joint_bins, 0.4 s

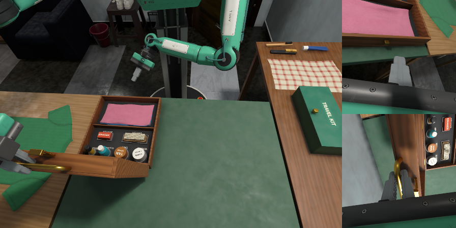R joints 90 32 -83 54 -95 96 -60, 772 -332 406, 0 -1 -100, -99 14 0, 10. L joints 30 0 -116 104 -27 -79 104, 220 -215 92, 60 -56 -58, -47 -83 30, 0. Torso joints 799. Base. Camera 908 -3 767, -56 -3 -83, 3 100 -6

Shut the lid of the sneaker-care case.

130 144 130 162 133 138 145 15 128 128 128 128 127 127 128 0 128 128 128 128
